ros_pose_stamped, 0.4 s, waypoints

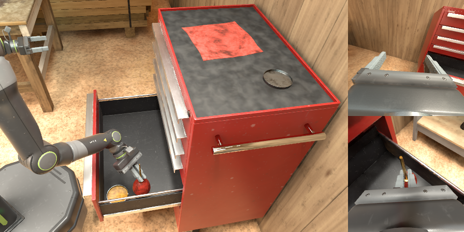R 314 -500 158, -1 -70 -71, -100 0 0, 8. L 539 299 377, 84 -53 -7, -53 -85 7, 110. Camera -112 -901 1150, 58 36 -73, 56 -83 4
right_pose: {position: {x: 0.3135, y: -0.4997, z: 0.1581}, orientation: {x: 0.653, y: -0.655, z: 0.267, w: 0.271}}
right_gripper: {position: 0.0083}
left_pose: {position: {x: 0.5391, y: 0.2991, z: 0.3774}, orientation: {x: 0.710, y: -0.176, z: 0.647, w: 0.213}}
left_gripper: {position: 0.1100}

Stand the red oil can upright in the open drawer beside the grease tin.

right_pose: {position: {x: 0.3038, y: -0.5005, z: 0.1149}, orientation: {x: 0.653, y: -0.655, z: 0.267, w: 0.271}}
right_gripper: {position: 0.0001}
left_pose: {position: {x: 0.5390, y: 0.2992, z: 0.3770}, orientation: {x: 0.710, y: -0.176, z: 0.647, w: 0.213}}
